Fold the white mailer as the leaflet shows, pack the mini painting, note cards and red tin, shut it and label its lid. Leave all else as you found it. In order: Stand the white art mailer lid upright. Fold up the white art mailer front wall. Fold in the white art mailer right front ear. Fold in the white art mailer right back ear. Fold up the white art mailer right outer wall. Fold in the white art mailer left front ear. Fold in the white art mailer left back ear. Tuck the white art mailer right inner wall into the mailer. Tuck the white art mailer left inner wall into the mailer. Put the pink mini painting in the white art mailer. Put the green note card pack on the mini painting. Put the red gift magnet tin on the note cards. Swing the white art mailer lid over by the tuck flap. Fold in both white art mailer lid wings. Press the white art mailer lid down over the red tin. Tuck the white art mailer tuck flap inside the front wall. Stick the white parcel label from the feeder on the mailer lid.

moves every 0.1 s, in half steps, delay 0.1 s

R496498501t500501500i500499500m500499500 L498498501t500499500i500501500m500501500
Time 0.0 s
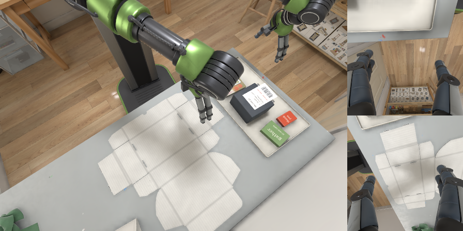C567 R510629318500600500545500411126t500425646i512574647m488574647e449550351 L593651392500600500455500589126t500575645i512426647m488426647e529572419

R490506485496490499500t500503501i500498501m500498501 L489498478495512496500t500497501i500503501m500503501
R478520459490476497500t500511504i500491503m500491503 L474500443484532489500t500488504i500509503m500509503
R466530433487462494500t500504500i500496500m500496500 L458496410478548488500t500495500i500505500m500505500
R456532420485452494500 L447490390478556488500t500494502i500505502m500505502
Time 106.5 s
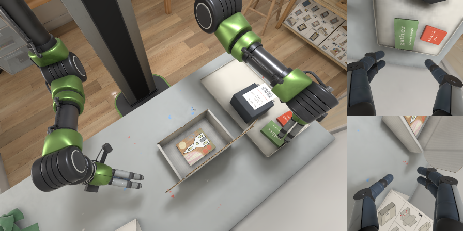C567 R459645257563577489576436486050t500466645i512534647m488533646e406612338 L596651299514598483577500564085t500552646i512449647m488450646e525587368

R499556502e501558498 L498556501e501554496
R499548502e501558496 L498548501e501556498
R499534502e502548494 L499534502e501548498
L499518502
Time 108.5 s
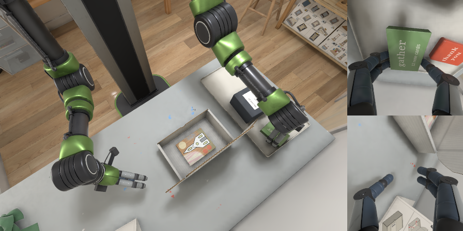C567 R459657257563577489576436486050t500466645i512534647m488533646e406624338 L595673299514597483577500564063t500541646i512461647m488461647e526599367

Lt500496499i500502500m500503500
Lt500489498i500508499m500508499
Lt500483497i500513498m500514498
Lt500482497i500515498m500515498
L499498502t500482497i500516498m500517498
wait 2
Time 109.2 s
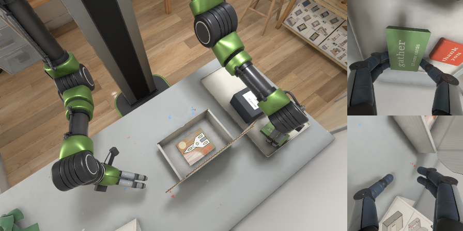C567 R459657257563577489576436486050t500466645i512534647m488533646e406624338 L595673299514598483577500564059t500538645i512462647m488462647e526599367

L499488502m500516497
L499474502
L499454502
L498442501
L497450503
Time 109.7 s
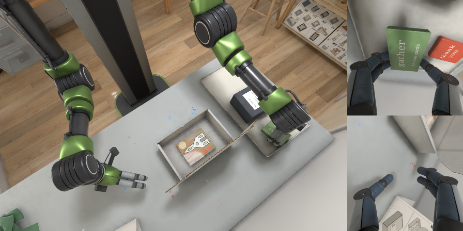C567 R459657257563577489576436486050t500466645i512534647m488533646e406624338 L595670299514597483577500564059t500538645i512462647m488463647e525599367

hold
hold
hold
hold
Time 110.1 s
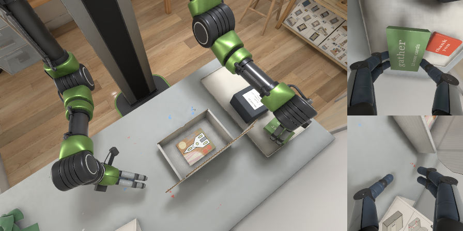C567 R459657257563577489576436486050t500466645i512534647m488533646e406624338 L595664299514597483577500564059t500538645i512462647m488463647e525600368

hold
R498494501 L499492502
R498482501e501484498 L499482502e503480497
R498464501e501466498 L499464502e503462497
R499446502e501450496 L499444502e503448497
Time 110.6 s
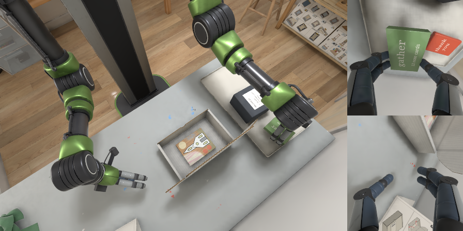C567 R459656257563577489576436486050t500466645i512534647m488533646e406624338 L595664299514598483577500564059t500538645i512462647m488463647e525600368

R499434502e502444494 L499432502e501442498
R499434502e502442494 L498432501e501442498
R499436502e501442496 L498436501e501440496
R499442502e501442496 L498442501e503438497
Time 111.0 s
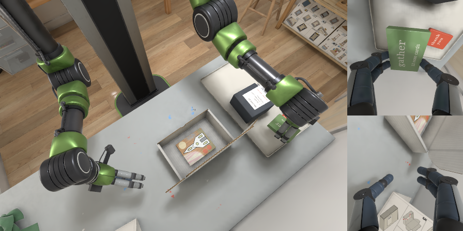C567 R459647257563577489576436486050t500466645i512534647m488533646e406616338 L595655299514597483577500564059t500538645i512462647m488463647e524593369

R499444502e501442498 L499444502e503438497
R499454502e500442500 L499452502e503438497
R499468502e500456500 Le503452497
hold
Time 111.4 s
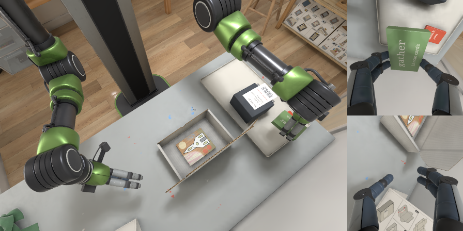C567 R459639257563577489576436486050t500466645i512534647m488533646e406608338 L595646299514597483577500564059t500538645i512462647m488463647e525584368

hold
hold
L499496502
hold
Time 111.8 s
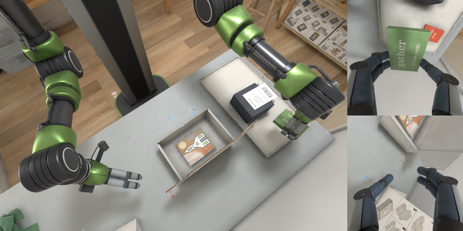C567 R459637257563577489576436486050t500466645i512534647m488533646e406605338 L595645299514597483577500564059t500538645i512462647m488463647e525580368

hold
L462496531500504500500
L428496559502508501500
L393498583504512501500
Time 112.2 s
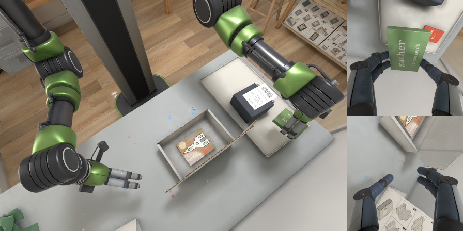C567 R459637257563577489576436486050t500466645i512534647m488533646e406605338 L593644300514598483577500564059t500538645i512462647m488463647e524581369

L379496587504514501500
L369498576505512504500
L361500560505512504500
L357502532
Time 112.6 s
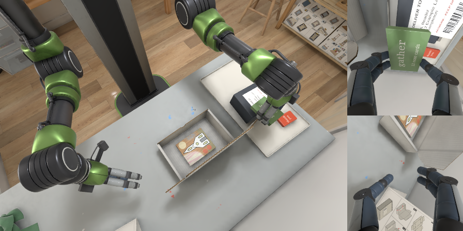C567 R459637257563577489576436486050t500466645i512534647m488533646e406605338 L575644312512598484581499558059t500538645i512462647m488463647e511596384

L353504506501508502500
L355504477
L358504457
L361504441498500501500
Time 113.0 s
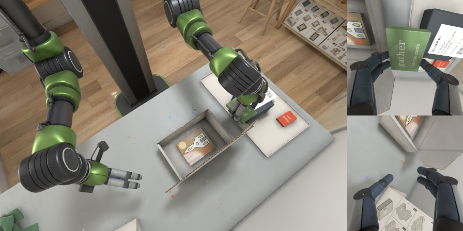C567 R459637257563577489576436486050t500466645i512534647m488533646e406605338 L552645313511598484583499555059t500538645i512462647m488463647e500601392

L363506432496498501500
L367508426
L372512424496498501500
L376522421496496499500
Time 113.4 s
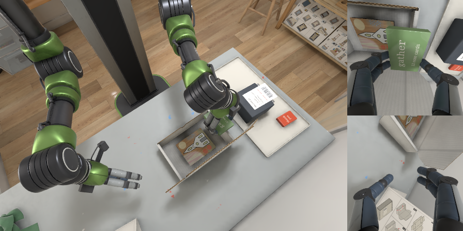C567 R459637257563577489576436486050t500466645i512534647m488533646e406605338 L532646302511598483583500556059t500538645i512462647m488463647e495600387

L389534422
L416554436499496498500
L449572453
L477586471
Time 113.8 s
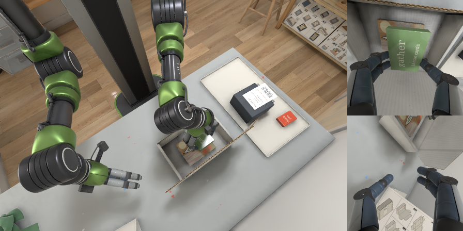C567 R459637257563577489576436486050t500466645i512534647m488533646e406605338 L515652290513597482582500557059t500538645i512462647m488463647e490596378

L496590482
L503578490498500501500
L503558497
L502534501
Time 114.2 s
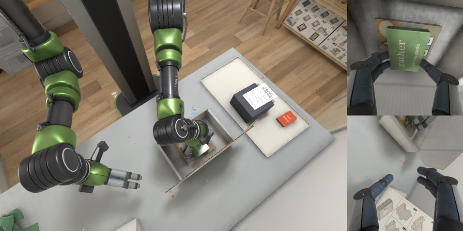C567 R459637257563577489576436486050t500466645i512534647m488533646e406605338 L514666286513597482582500558059t500538645i512462647m488463647e489592371

L501516502
hold
hold
hold
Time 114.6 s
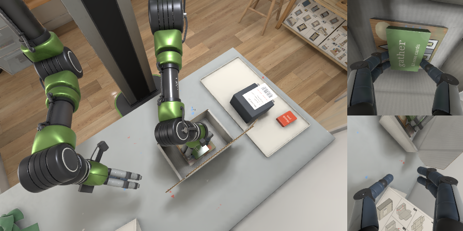C567 R459637257563577489576436486050t500466645i512534647m488533646e406605338 L514669286513597481582500558059t500538645i512462647m488463647e489591370

Lt500487498i500511498m500512498
Lt500496500i500504500m500504500
Lt500501500i500499500m500499500
Lt500502500i500498500m500498500
Lt500503500i500496500m500497500
Lt500503500i500496500m500496500
Lt500509500i500490500m500491500
Lt500507500i500490500m500493500
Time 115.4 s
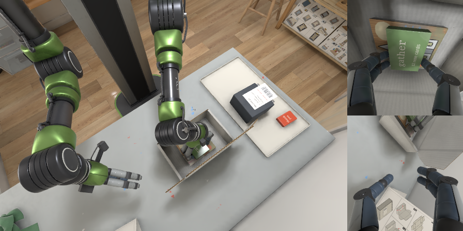C567 R459637257563577489576436486050t500466645i512534647m488533646e406605338 L514669286513597481582500558067t500543645i512459647m488459647e489591370

Lt500505500
Li500498500
L499494502i500501500
L499472504
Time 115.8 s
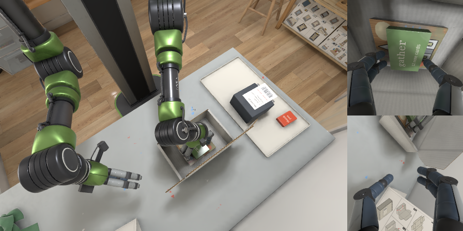C567 R459637257563577489576436486050t500466645i512534647m488533646e406605338 L514669286513597481582500558080t500549645i512450647m488453647e489591370

L496446507
L491418516
L489402526498496501500t500499500
L506414539485476502500i500501500
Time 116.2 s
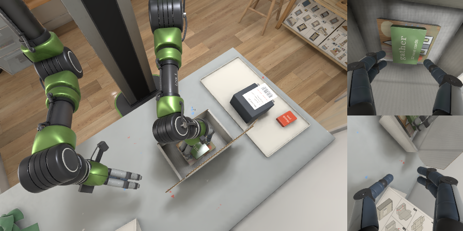C567 R459637256563577489576436486050t500466645i512534647m488533646e406605338 L514661287513597481582500558080t500549645i512452647m488453647e489593372

L531434548468452504500
L552456553455430506500
L564466555448420509500i500500499
L566470555448416509500t500496500i500503500m500503500
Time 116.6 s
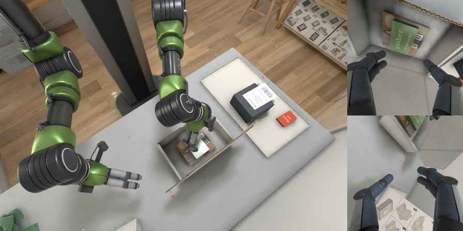C567 R459637257563577489575436486050t500466645i512534647m488533646e406605338 L518651293517594469565513575079t500548645i512452647m488453647e490598382

L568474556448416509500t500499500i500500499m500500499
L568476556448414509500t500496500i500503500m500503500
L570478556449414511500t500501500i500501500m500499500
L570480554449414511500m500500501
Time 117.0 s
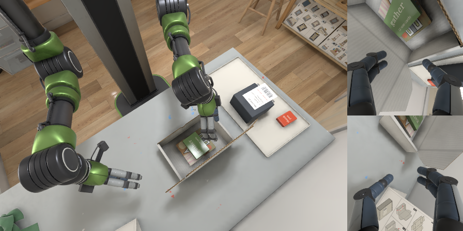C567 R459637257563577489576436486050t500466645i512534647m488533646e406605338 L528646301531583454526539588074t500546645i512454646m488455646e492603394

L571482550451414512500t500501500
L572486549451414512500m500501500
L573488545453412514500i500501500m500499500
L571490542453412514500t500496500i500503500m500502499
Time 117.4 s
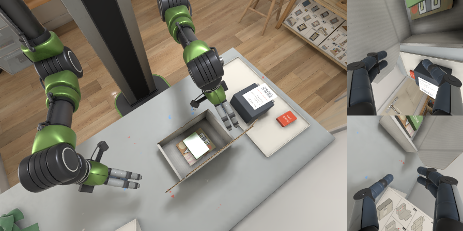C567 R459637257563577489576436486050t500466645i512534647m488533646e406605338 L540644309548573452484562577075t500546645i512454646m488454647e493605403

L572490538455412515500t500499500i500501500m500501500
L571492536455412515500
L572492532456412517500i500501500m500501500
L571496530455410519500
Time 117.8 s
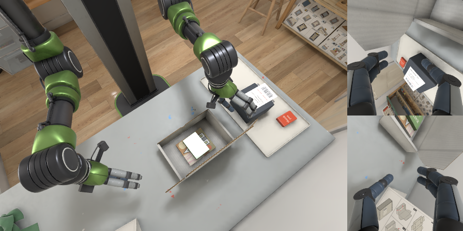C567 R459637257563577489576436486050t500466645i512534647m488533646e406605338 L552642314564566461449574543072t500545645i512456646m488455647e493606408

L570500525457410520500
L569502519457410520500
L571504515459412522500t500499500
L569504513459412522500m500501500
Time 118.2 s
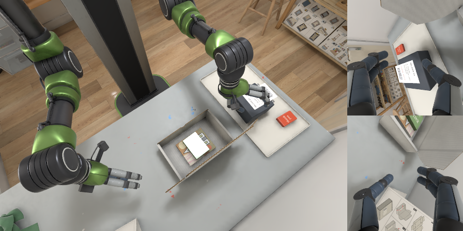C567 R459637257563577489576436486050t500466645i512534647m488533646e406605338 L563642318572566479432573496072t500545645i512456646m488456647e495606407

L570506511458412524500
L570506509460412524500
L571506507460412524500i500501500
L570508502460412526500t500496500i500504500m500503500
